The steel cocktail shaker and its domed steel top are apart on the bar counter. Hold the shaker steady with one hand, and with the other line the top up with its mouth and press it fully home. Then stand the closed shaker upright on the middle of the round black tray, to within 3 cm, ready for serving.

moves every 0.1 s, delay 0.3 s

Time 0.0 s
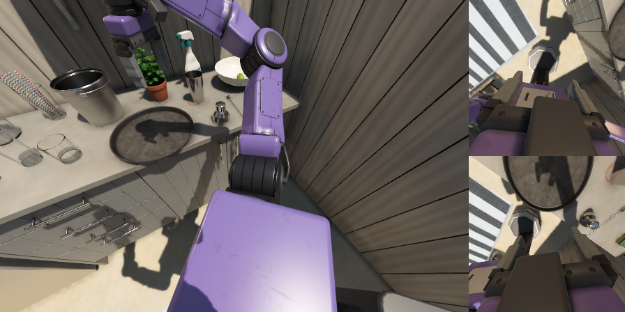C553 R445552359500600500528500596094e518539357 L426537255500600500528500596094e438512177

hold
R499506502499499501500
R497516506498498503500
R497530513496497506500
R498542521495497509500
R504548529495499511500e517562516
R512548533496503512500e521566511
R521544536498507511500e525565504 Le500500500
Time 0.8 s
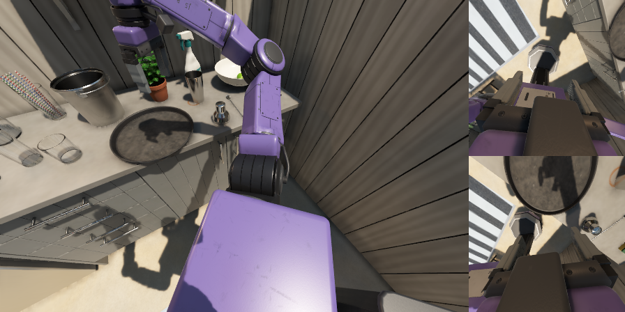C553 R444559362495600497525504597094e519545360 L426538255500600500528500596094e438512177

R528538536500510510500e529557498
R536533538502513508500e533549491
R541528537504515507500
R545523535506516505500
R549520533507517503500
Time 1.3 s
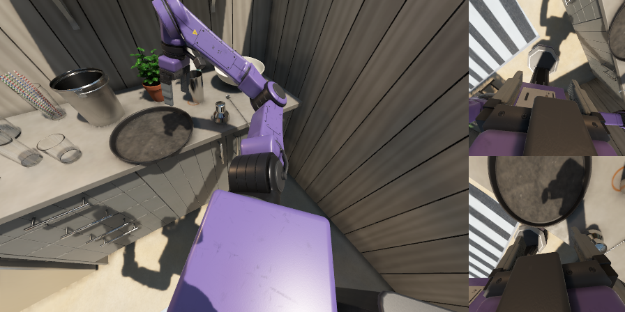C553 R452580378477597494531513594094e529573363 L426537255500600500528500596094e438512177

R552515531508517502500
R555511529508517501500
R551506524508515499500e529511480
R542503518507512498500e525505483
R527500511505508498500
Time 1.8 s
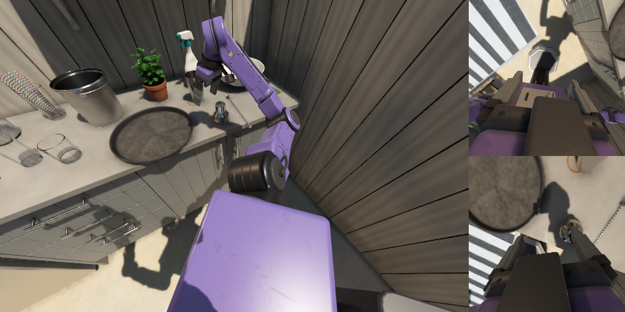C553 R474590393470595510553507584094e543591355 L426538255500600500528500596094e438512177

hold
R503500501
hold
hold
R499501500500500500484
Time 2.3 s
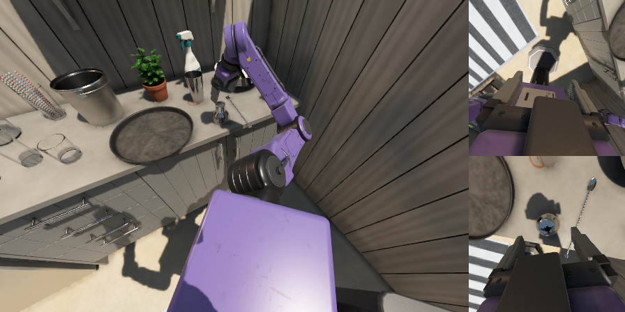C553 R489591400474594522565500576094e552595349 L426537255500600500528500596094e437512177

R496511502
R493522505
R491531507
R490534508
R492529507
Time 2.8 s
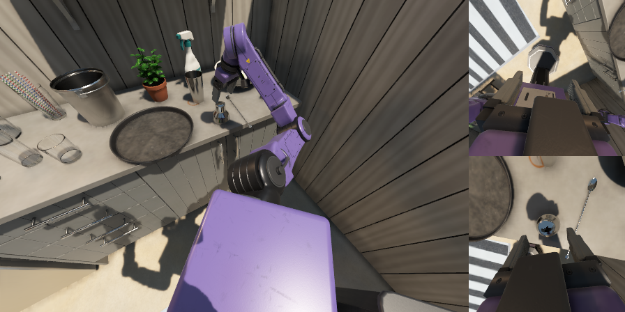C553 R488593400474594522565500576078e552595349 L426537255500600500528500596094e437512177

R494522505
R495515503
R496512502
R498508501
hold
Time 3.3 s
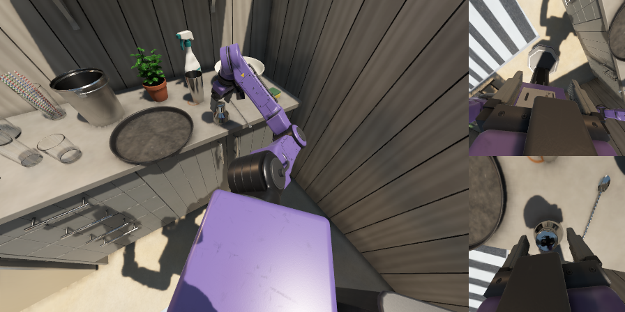C553 R485605403474594522565500576078e550603346 L426538255500600500528500596094e438512177

hold
R500499500
hold
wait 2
R500500500500500500460
R500500500500500500460
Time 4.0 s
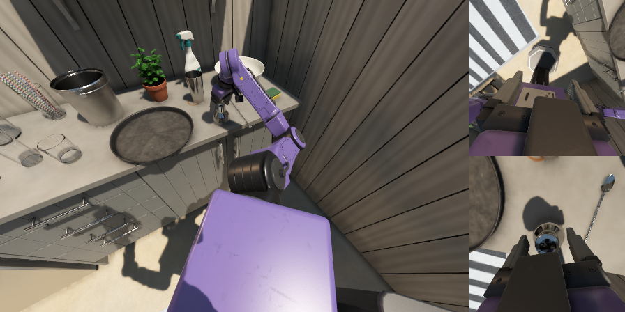C553 R484608404474594522565500576078e550604346 L426538255500600500528500596094e438512177

R500500500500500500460
R500500500500500500460
R500500500500500500490
R500500500500500500490
R500500500500500500490
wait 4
R498484498500496500500
R493470495500492500500
R480464486500488500500
R466470477500487500500
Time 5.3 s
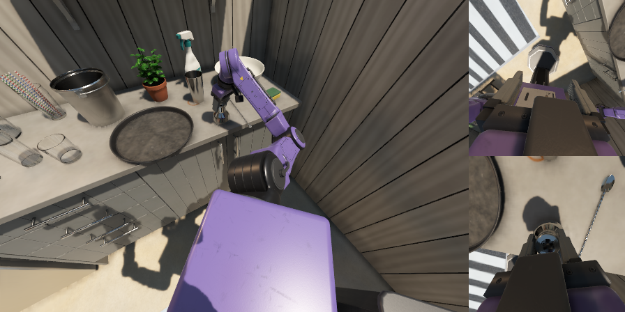C553 R484608404474594522565500576045e550604346 L426538255500600500528500596094e438512177

R455481471500486500500
R450491468500486500500
R448498467500486501500
R448500466500486501500
R448499466500486501500e480485513
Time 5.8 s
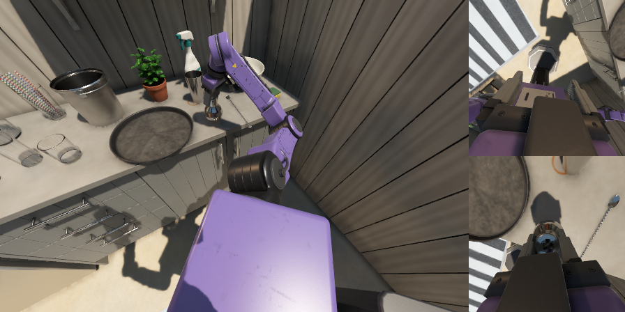C553 R473596397471594517552500585045e545596353 L426537255500600500528500596094e438512177

R448499466500485501500e480475514
R448499466500485501500e480468514
R448500466500486501500e479461513
R449500466500486501500e477456511
R448500465499486501500
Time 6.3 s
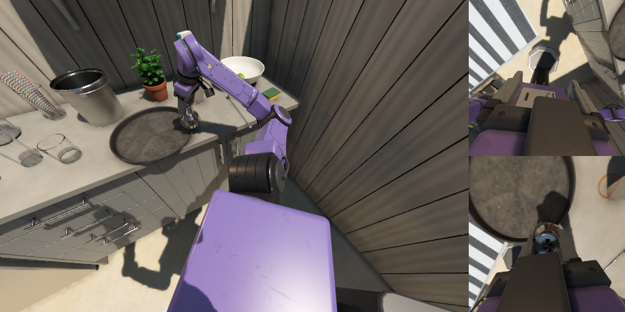C553 R449596382468594511532500595045e535589359 L426538255500600500528500596094e438512177

R448500465499486501500
R448500465500486501500
R448499466500486501500
R448499466500486501500
R448499466499486501500
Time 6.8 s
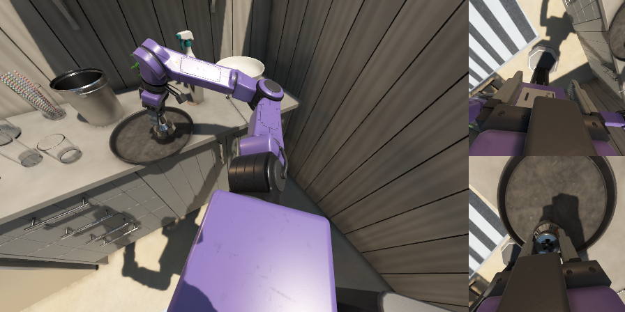C553 R426596367467594503510500600045e524569364 L426538255500600500528500596094e438512177

R448499466499485501500
R448499466499485502500e451474484
R449500466500486502500
R449499466500486501500
R449500466500486501500
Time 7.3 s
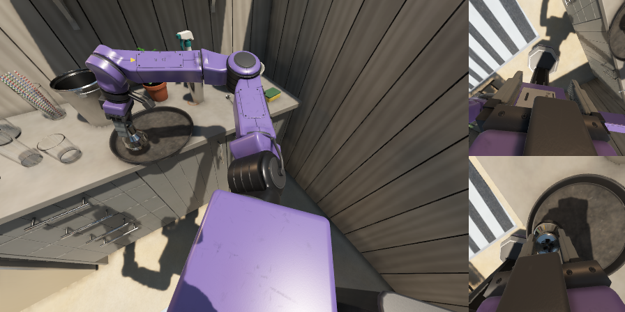C553 R402596352467594496488500599045e504550361 L426538255500600500528500596094e438512177

R449504467500486501500
R452511469500487501500
R463522477500491501500
R476530485
R489529494
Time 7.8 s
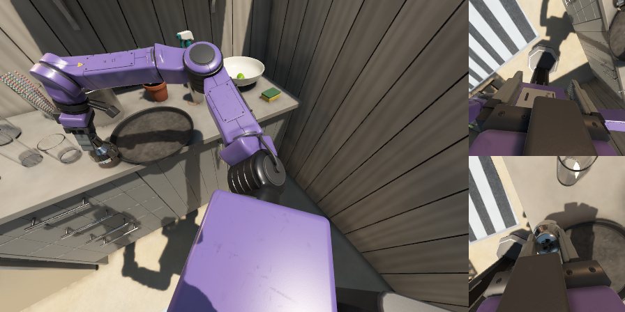C553 R379597337469594488466500594045e480544351 L426538255500600500528500596094e438512177

R497521499
R500511501
hold
R500501500
hold
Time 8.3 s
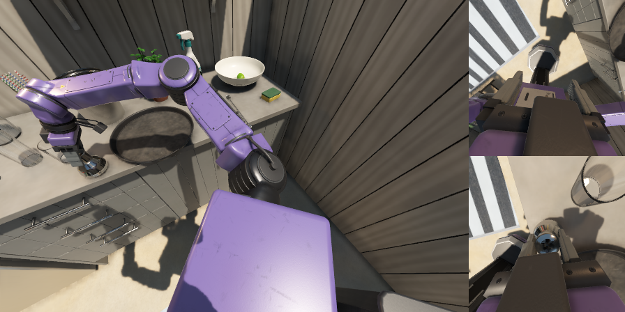C553 R369608330469594486458500591045e469549346 L426538255500600500528500596094e438512177

hold
R500501500500500500540
R500501500500500500540
R500501500500500500540
R500500500500500500510
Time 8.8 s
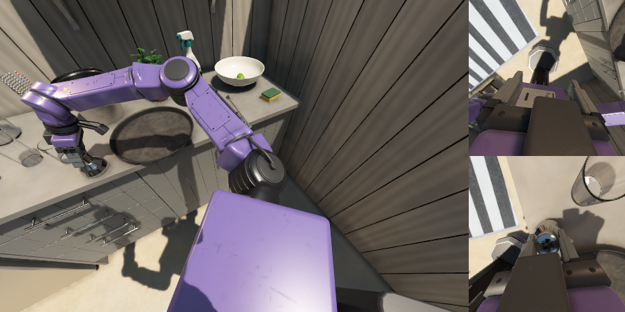C553 R369609330469594486458500591045e469549346 L426538255500600500528500596094e438512177

hold
hold
R505484503500504503500 L494508508502502503500
R511468508501508506500 L487516516505504507500
R522458519501511509500 L482523523507507510500
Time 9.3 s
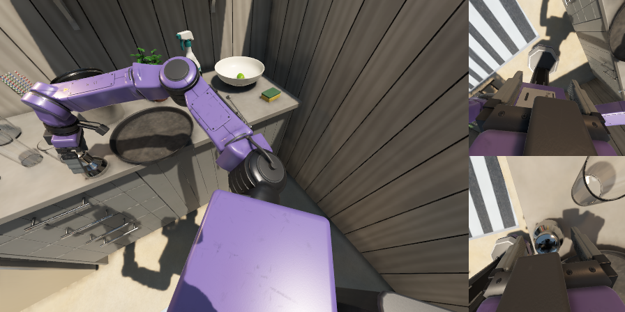C553 R369609330469594486458500591094e469550346 L426538255500600500528500596094e438512177

R531462528502513510500 L482525525508507511500
R538473538502514511500 L481526527508508511500
R541485543502514511500 L479527529509508512500
R542496547501514510500 L478528529509508512500
R542502548501514510500 L478528529509508512500
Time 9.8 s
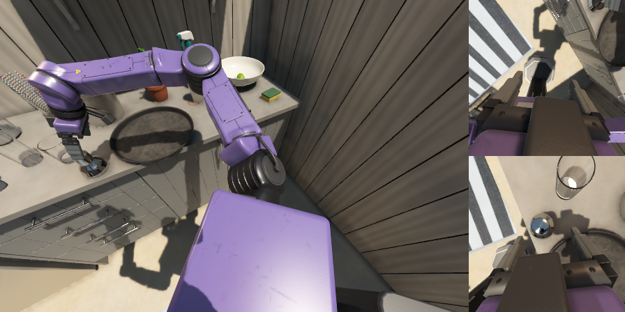C553 R377595338457590493472494596094e481545352 L419546263489599509535496594094e433515178

R542504548501514510500 L478528529509508512500
R543504547502514510500 L478527529509508512500
R543504547502514510500 L479527529509508512500
R543504548502514510500 L479527529509508512500
R544504549502515510500 L478527529509508513500
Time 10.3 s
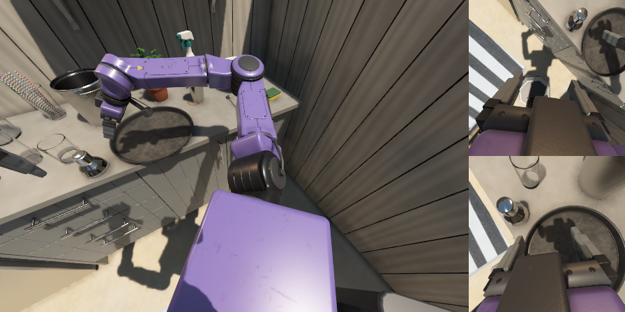C553 R396593359442581506495489599094e509554363 L409559276473593524548491587094e426522180

R544504549502515510500 L478527529509508513500
R544504549502515510500 L478527528509508512500
R544504549502515510500 L479527528509508512500
R545504550502515510500 L479526528509508512500
R546504550502515510500 L479526529509508512500
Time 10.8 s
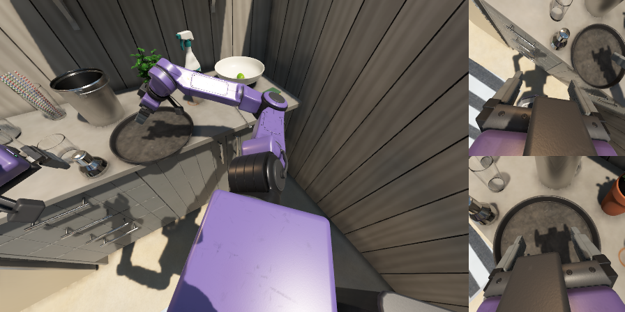C553 R414594378433571521517488598094e531580362 L401570288461584539559490580094e420529183

R546503550502514510500e523532475 L479526529509508513500
R546503550502514510500 L479527528509507513500
R546503550502515510500 L479526528509507513500
R546504549502515510500 L479526528509508512500
R545503548502515510500 L480526527509508512500
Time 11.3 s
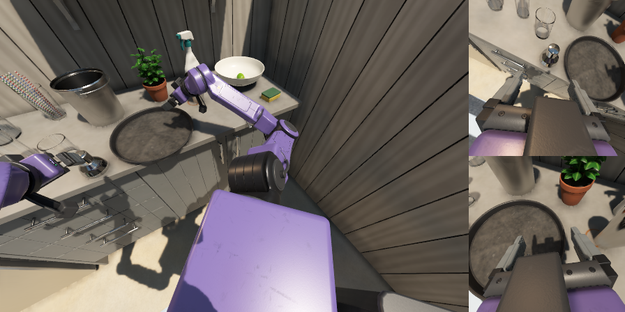C553 R436596402428557540542491590094e544601351 L390583303452568556571492570094e415538188

R545503547502514510500 L481525526508508512500
R542502544502513510500 L482523524508507511500
R537502538501512509500 L484520522507506510500
R524501524 L489513514
L495506506
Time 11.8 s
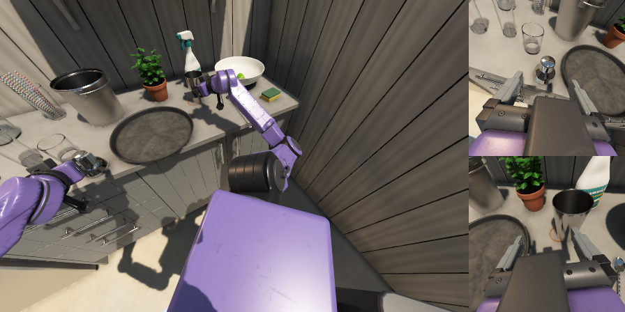C553 R457597424431544557562497578094e548612342 L382595316449550570580497560094e412549194

R502500502 L498501500501500501500
hold
hold
hold
hold
